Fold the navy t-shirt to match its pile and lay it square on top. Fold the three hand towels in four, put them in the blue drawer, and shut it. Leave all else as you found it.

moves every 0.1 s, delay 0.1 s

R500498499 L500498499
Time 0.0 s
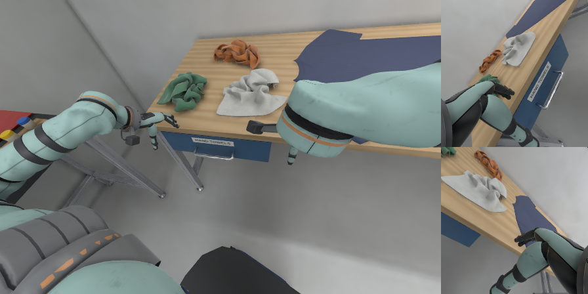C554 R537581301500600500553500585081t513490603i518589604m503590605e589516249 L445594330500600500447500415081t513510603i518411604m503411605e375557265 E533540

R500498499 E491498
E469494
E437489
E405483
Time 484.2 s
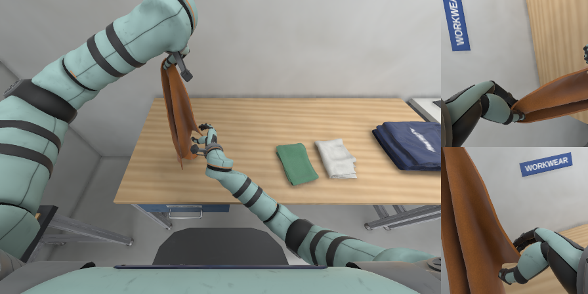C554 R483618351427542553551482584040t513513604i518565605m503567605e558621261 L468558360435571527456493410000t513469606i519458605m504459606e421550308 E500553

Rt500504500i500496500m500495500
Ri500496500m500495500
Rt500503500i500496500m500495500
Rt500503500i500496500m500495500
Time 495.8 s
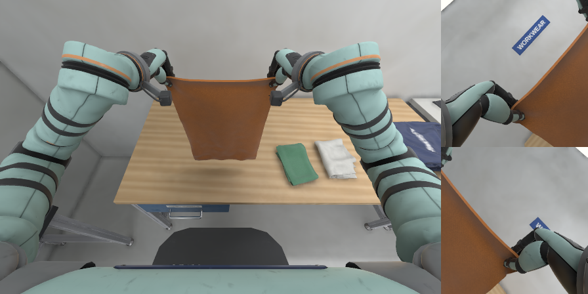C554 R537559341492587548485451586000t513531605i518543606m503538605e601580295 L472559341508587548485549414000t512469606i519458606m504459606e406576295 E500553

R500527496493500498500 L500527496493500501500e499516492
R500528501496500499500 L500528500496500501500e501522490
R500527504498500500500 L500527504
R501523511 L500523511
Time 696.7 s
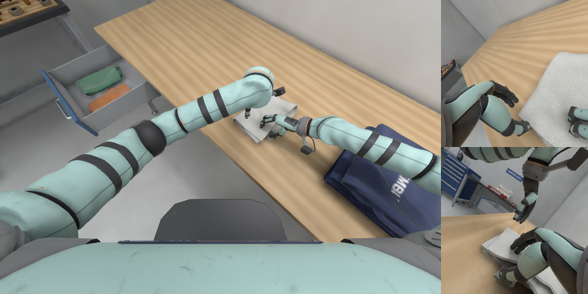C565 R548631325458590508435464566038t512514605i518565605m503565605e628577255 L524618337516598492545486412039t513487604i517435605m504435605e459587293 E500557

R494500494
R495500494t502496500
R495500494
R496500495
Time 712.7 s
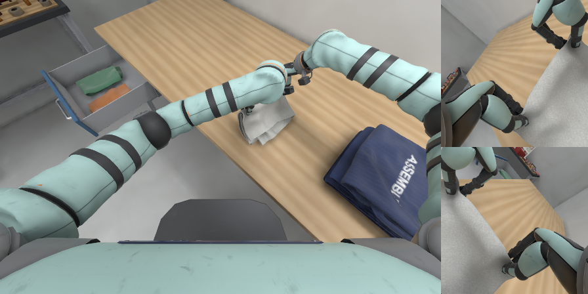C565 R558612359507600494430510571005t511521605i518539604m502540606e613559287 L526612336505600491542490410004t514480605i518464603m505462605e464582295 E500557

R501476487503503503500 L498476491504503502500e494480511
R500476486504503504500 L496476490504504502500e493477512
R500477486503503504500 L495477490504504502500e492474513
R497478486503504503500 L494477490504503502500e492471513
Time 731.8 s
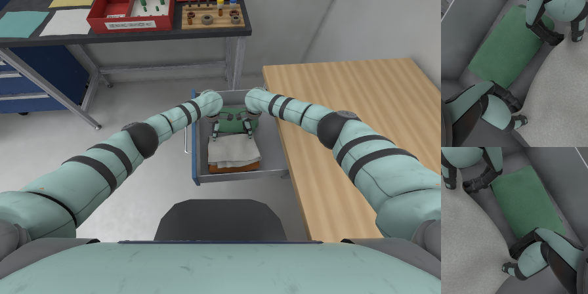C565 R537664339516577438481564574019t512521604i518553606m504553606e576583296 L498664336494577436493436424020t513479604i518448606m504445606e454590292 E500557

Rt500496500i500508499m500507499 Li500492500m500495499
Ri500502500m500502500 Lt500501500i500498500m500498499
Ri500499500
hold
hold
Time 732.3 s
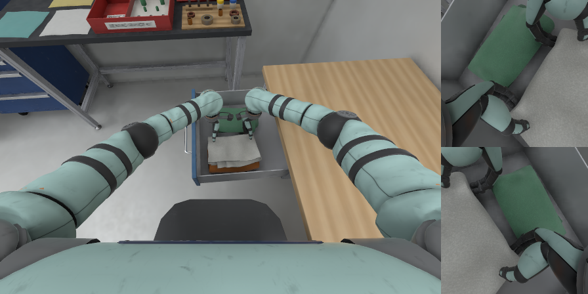C565 R537664339516577438481564574036t513515604i517563605m504564605e576583296 L498664336494577436493436424036t512485604i518436605m504437605e454590292 E500557

R500498500 L500498499
L500498500
R499497500 L499498500
R499497500 L499497500
R500497500 L499497500
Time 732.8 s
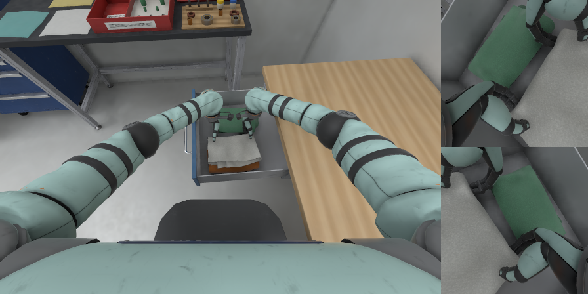C565 R537664340516577438481564574036t513515604i517563605m504564605e575583296 L498664337494577436493436424036t512485604i518436605m504437605e454589292 E500557

R500498500
R500498500 L499498500
hold
hold
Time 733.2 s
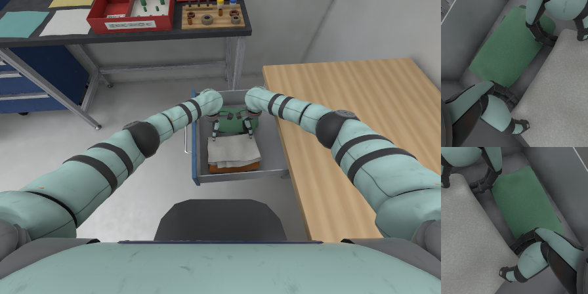C565 R537664340516577438481564574036t513515604i517563605m504564605e575583296 L498664337494577436493436424036t512485604i518436605m504437605e455589293 E500557

R499498499
hold
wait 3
L500497498
hold
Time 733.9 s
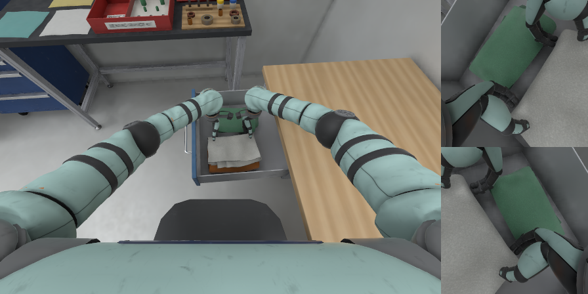C565 R537664341516577438481564574036t513515604i517563605m504564605e574583296 L498664337494577436493436424036t512485604i518436605m504437605e455589293 E500557

hold
hold
R500495505501500500500 L499495504501500500500
R499491511503500501500 L498491511503500499500
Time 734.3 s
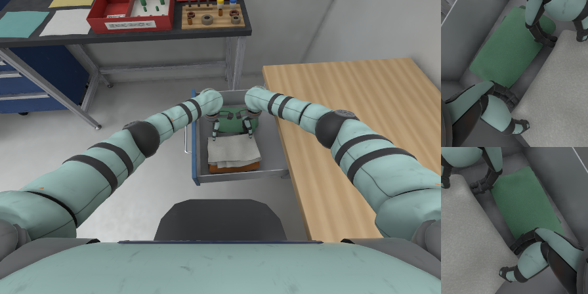C565 R537664341516577438481564575036t513515604i517563605m504564605e574583296 L498663338494577436493436424036t512485604i518436605m504437605e455589293 E500557

R498486514505500501500 L498485515505500499500
R499481515508500502500 L498480515508500499500
R500476509511500503500 L499477508511500499500
R500473501513500503500 L499474500513500499500
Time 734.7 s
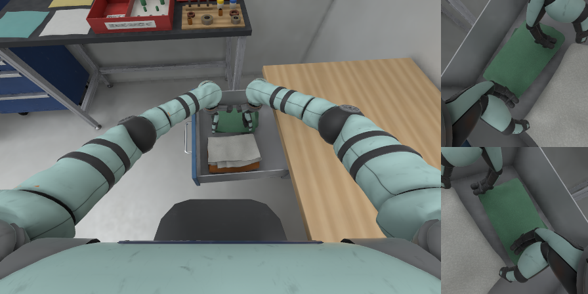C565 R536657348514583446480556580036t513515604i517563605m504564605e575580297 L497657344495583444492444418036t512485604i518436605m504437605e453586294 E500557

R500473497513500503500 L499473496514500499500
R501473496513500504500 L499473496514500498500
R501473495513499504500 L498474495513502498500
R502475494512497504500 L498474493512505498500
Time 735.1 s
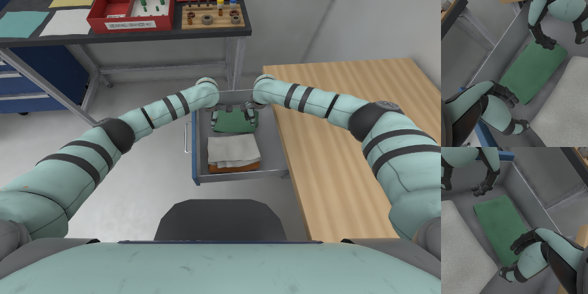C565 R537646348509593464477537590036t513515604i517563605m504564605e590575296 L497646345496593463490463408035t512485604i518436605m504437605e438587294 E500557

R503476491511497504500 L497475490512506498500
R504476487511497503500 L496475487512507497500
R505475484512497503500 L495476484512507497500
R506476483511497504500e525491486 L494477482511506498500
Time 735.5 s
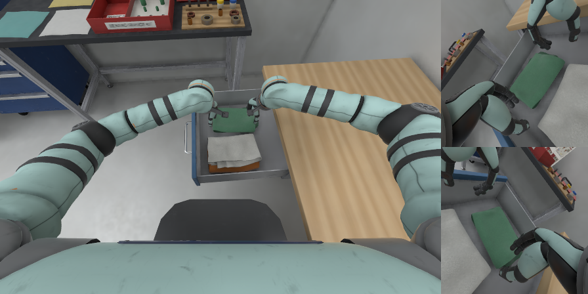C565 R538636344506598483471518594036t513515604i517563605m504564605e602571291 L496636341497598482480482404035t512485604i518436605m504437605e427587292 E500557

R506481485509497503500 L495481484509505499500
R505487489506498502500 L496486488506504499500
R502493494503499501500 L498493493503502499500
hold
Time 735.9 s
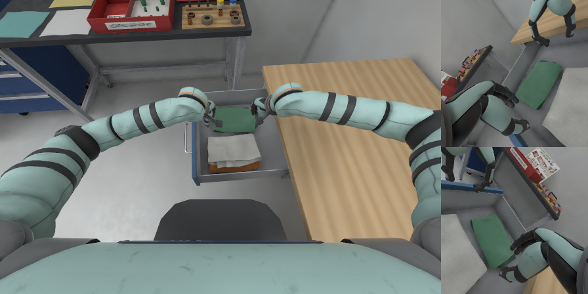C565 R540629340502600495467505594036t513515604i517563605m504564605e611568286 L494629336499600495473495404035t512485604i518436605m504437605e419587289 E500557

hold
hold
hold
hold
R501496498t500494500i500506500m500506500 L494495496502503499500t500494500i500505500m500505500
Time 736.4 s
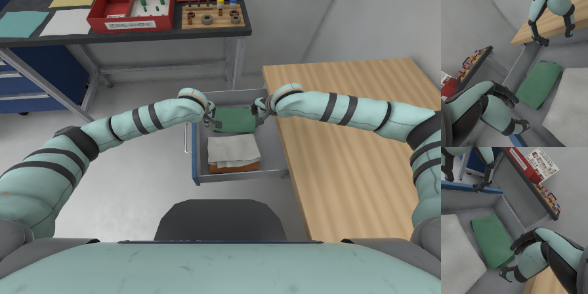C565 R540629339502600495467505594036t513515604i517563605m504564605e612568285 L494629335499600495473495404035t512485604i518436605m504437605e418588288 E500557

R502493498t500489500i500511500m500511500 L488493492504507498500
R502489497501500501500t500484500i500516500m500516500 L482491488506510497500i500505500
R503487496502500501500t500482500i500518500m500518500 L477491485508513496500t500496500i500505500m500505500
R504486496502500500500t500484499i500514500m500516500 L476492484509514496500t500496500i500505500
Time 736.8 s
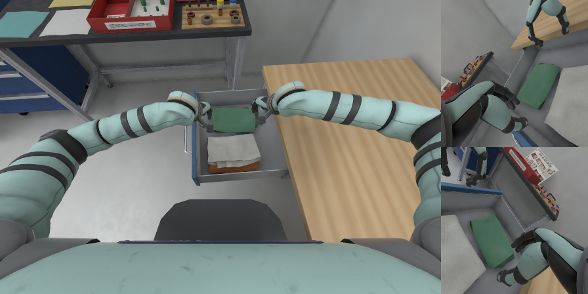C565 R541626339501600496467504594055t512506605i518574605m504574606e613567284 L489627333501600501464501407026t513479604i518441605m504441605e410587285 E500557

R505486496502500500500 L478493484508514496500t500496500i500505500m500504500e464488477
R506486496502500501500i500503499 L480495484508514495500t500496500i500505500m500505500e466486476
R506486496502500501500i500503499 L481497484508514495500t500496500i500505500
R506486496 L481499484508513494500t500496500i500505500m500505500
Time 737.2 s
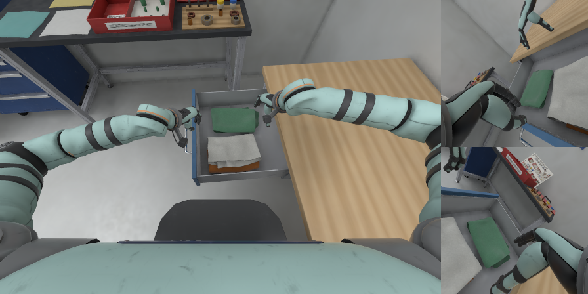C565 R543621338500600500467501594081t512491604i518586605m504589606e617564283 L480624327509599513446516417016t513475605i518447605m504446605e394582274 E500557

R507486496502499501500 L481501484507513492500t500495500i500505500m500505500
R508487495503499501500 L481504483507513491500t500495500i500505500m500505500
R508487495502499501500 L482506483507513491500t500495500i500506500m500505500
R509487495502499501500 L483508483507513491500t500495500i500506500m500505500
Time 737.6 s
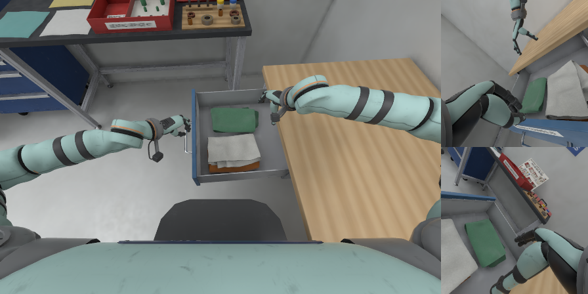C565 R546615336499600503466497594081t512490603i518589604m504589606e621560279 L472625320523595521433531433005t513470605i518453606m504452605e382576261 E500557

R509487495502499501500 L485509484506513491500t500495500m500505500
R510487494502499501500 L487511485506513491500t500498499i500503499m500501500
R511486494502499501500 L490513485507513491500t501491497i499507498m500503499
R512485493503499501500 L494514486507512491500t502483493i499512495m500505497
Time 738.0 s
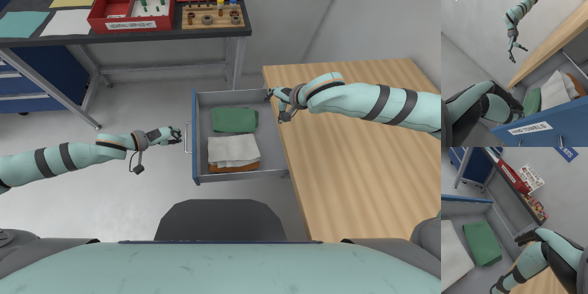C565 R550610334497600506465493593081t512490603i518589604m504589606e625556275 L466629313540588524427547451000t513466605i518457606m504457605e377570254 E500557

R513485492503498501500 L497517487505512490500t501490497i499507498m500503499
R515484491503498501500 L499525489504513490500t501497499i499503499m500501500
R516484490503498501500 L500531490503512491500i498502499
R515485491503498501500 L500533492503511492500t501497499
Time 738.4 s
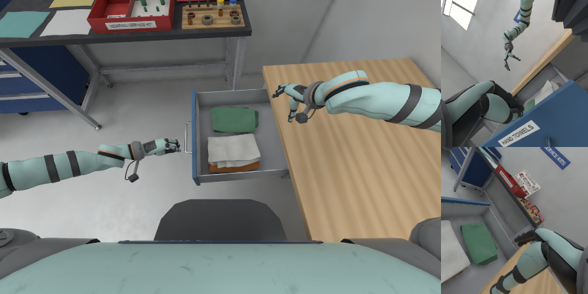C565 R556604332496599511463489592081t512490603i518589604m504589606e630550268 L464638308557579523427561470000t512463604i518458606m503458605e378573256 E500557

R514487492503498501500 L501534494503510493500
R511489493502499501500 L506533496501507495500
R509490494502499501500 L512530497500505497500
R507493496 L513523499i500503499
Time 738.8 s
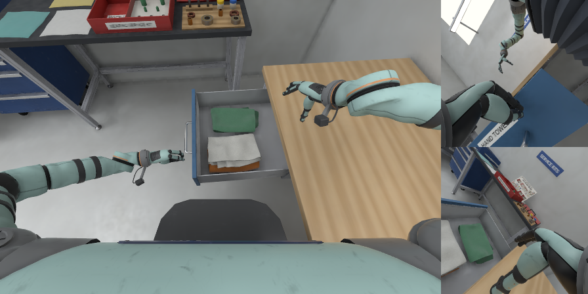C565 R562598328494599515460484590081t512490603i518589604m504589606e634543260 L466653305568571517431570483000t512465604i518457606m504458605e387585260 E500557

R504496498 L511515500500501500500t500497499
R501497499500499500500 L506506500
hold
hold
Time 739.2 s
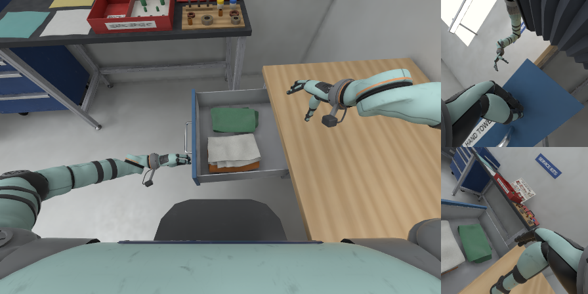C565 R564597328493598516459483590081t512490603i518589604m504589606e635541257 L470661305570570514431571485000t512464604i518457606m504458605e393592262 E500557

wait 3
L500499500
hold
hold
L504499500
L507499500
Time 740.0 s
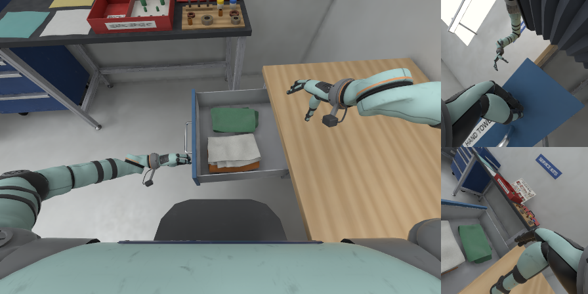C565 R564596328493599516459483590081t512490603i518589604m504589606e635541257 L470661305569571515431571485000t512464604i518457606m504458605e393592262 E500557

L507498500
L507498500
L507499500
L507499499
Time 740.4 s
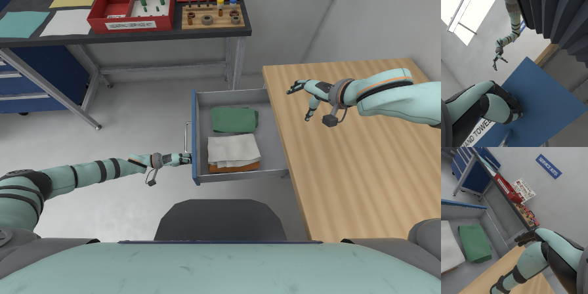C565 R564597328493599516459483590081t512490603i518589604m504589606e635541257 L473661306569571515431571485000t512465604i518457606m504459605e394593263 E500557

L506499499
R501499499
L502499499501500500500
hold
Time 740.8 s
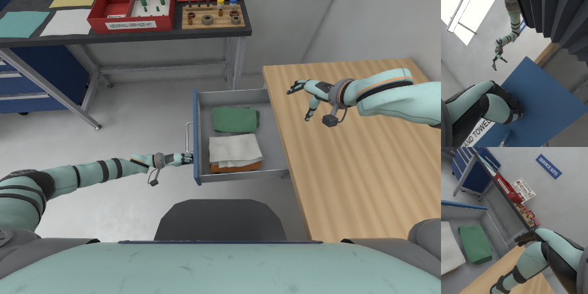C565 R564597328493599516459483590081t512490603i518589604m504589606e635541257 L475661306569571515431571484000t512465604i518458605m504460604e395593263 E500557

hold
L507498500
L514498500500499500500
L523499500
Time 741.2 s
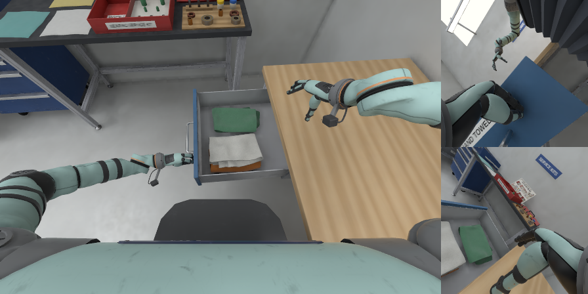C565 R564596328493599516459483590081t512490603i518589604m504589606e635541257 L476661306569570515431571485000t512465604i518459605m504460604e395594263 E500557

L528499501500499499500
L530499501500499499500
L530498501500499500500
L530498501500499500500
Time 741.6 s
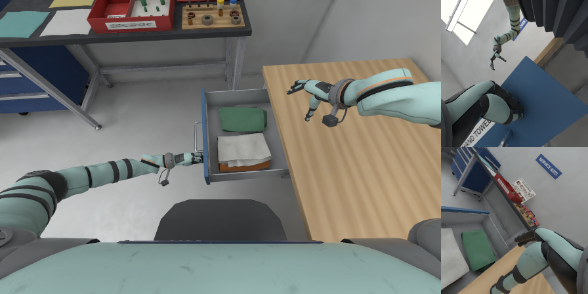C565 R564597328493599516459483590081t512490603i518589604m504589606e635541257 L486661307570570516432572484000t512466604i518459605m504460604e400598264 E500557

L530498501500499499500
L530498501501498499500
L529498501i500501500
L529498501500499499500
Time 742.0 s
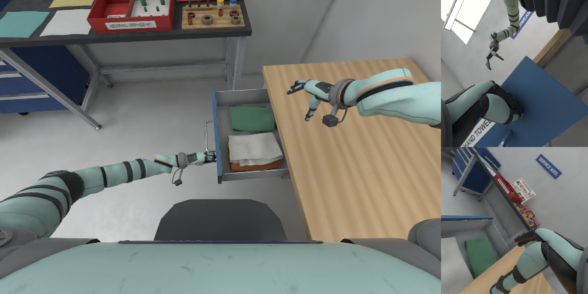C565 R564597328493599516459483590081t512490603i518589604m504589606e635541257 L499661307570569518433572482000t512466604i518459605m504460604e406602265 E500557

L530498501500499499500t500496498i500500499
L530498501
L530498501500498500500t500497498i500499500
L530498501
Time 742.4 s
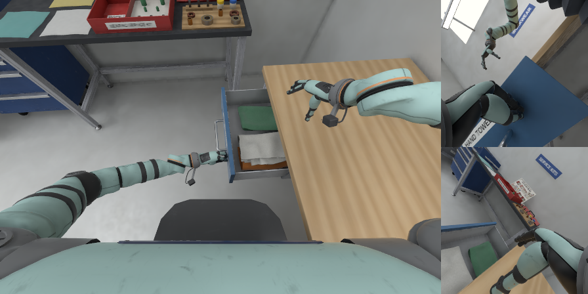C565 R564597328493599516459483590081t512490603i518589604m504589606e635541257 L511661308570568519434573482000t511466604i518460605m504460604e415606266 E500557

L529499500501499499500
L529499501501499499500
L530498501
L530498501500498500500i501497501
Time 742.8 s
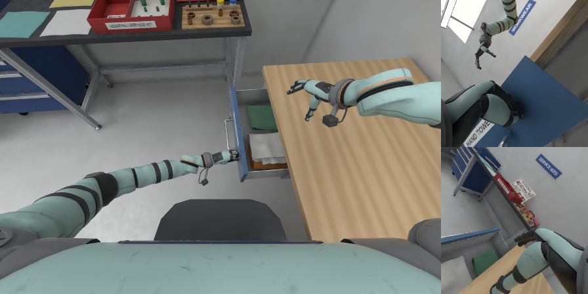C565 R564597328493599516459483590081t512490603i518589604m504589606e635541257 L523661309571568521435574481000t511467604i518461604m504461604e424610267 E500557

L529498501500498499500
L529499500
L529498500500499500500
L529498500500498500500
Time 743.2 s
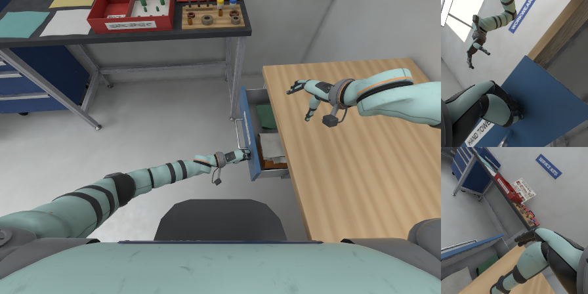C565 R564597328493599516459483590081t512490603i518589604m504589606e635541257 L536661310571567522436574480000t511467604i518461604m504460604e435612267 E500557

L529498501501498499500
L529498501i501496501
L529498501500499499500t500496499
L524498500
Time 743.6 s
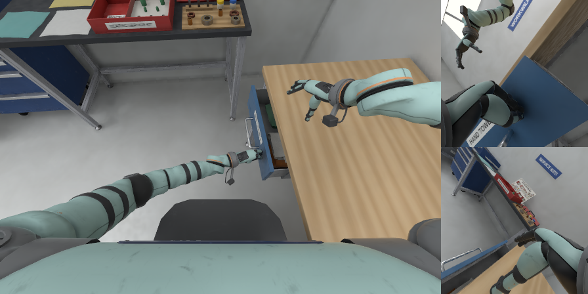C565 R564597328493598516459483590081t512490603i518589604m504589606e635541257 L548661311571566524437575479000t511467604i518462604m504460604e447613267 E500557

L517498500500499500500
L508498499
hold
L500499499
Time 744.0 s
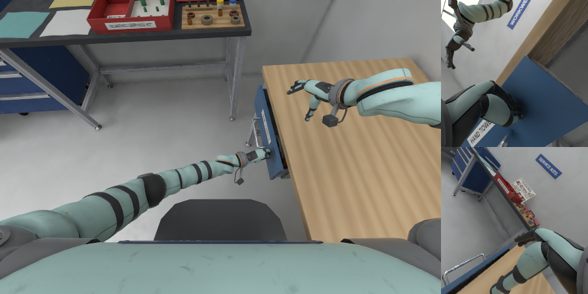C565 R564597328493598516459483590081t512490603i518589604m504589606e634541257 L555661312571566525438575478000t511467604i518461604m504459605e455613267 E500557

Lt500497499
hold
hold
L502498499
L504498499
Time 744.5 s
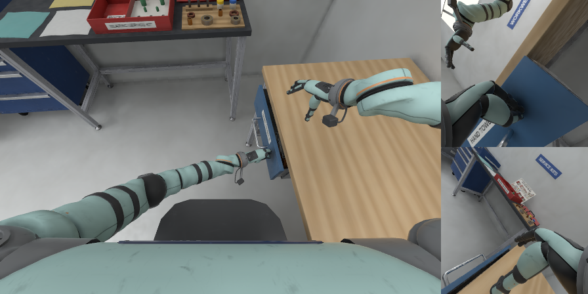C565 R564597328493598516459483590081t512490603i518589604m504589606e635541257 L555661312571566525438575478000t511467604i518461604m504459605e455612267 E500557

L506499499i501496501
L508499500
L508498500e511496504
L508498499501499500500e510496504
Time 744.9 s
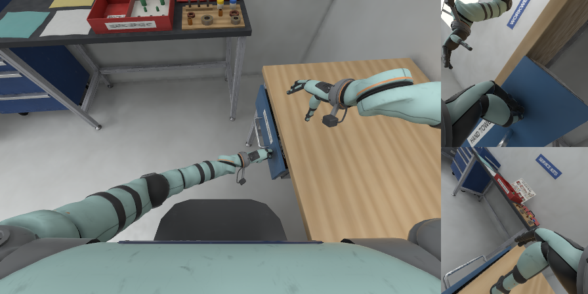C565 R564597328493598516459483590081t512490603i518589604m504589606e635541257 L558661312571566525438575478000t511467604i518462604m504459605e458612267 E500557

L507498499
L505498499
hold
L501498499
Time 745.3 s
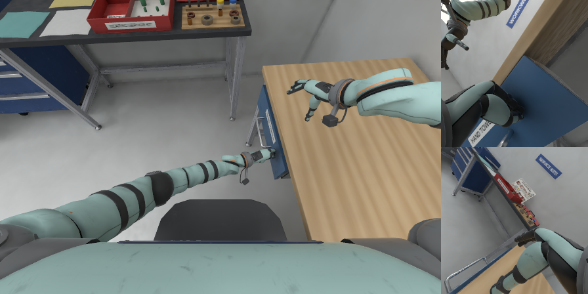C565 R564597328493598516459483590081t512490603i518589604m504589606e635541257 L560661312571566526438575478000t511467604i518462604m504460604e461611268 E500557

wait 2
L502498499i501495501
L505498499500500499500
L506498499e509495504
L505498499e508495505
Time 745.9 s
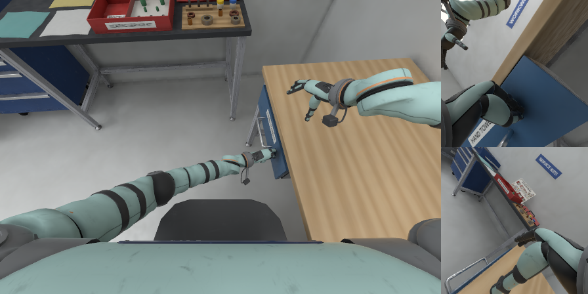C565 R564597328493598516459483590081t512490603i518589604m504589606e635541257 L562661312571566526438575478000t511467604i518462604m504460604e463610268 E500557

L505498499t500497498e508496503
L505498499e509496502
hold
L502498499t500497499
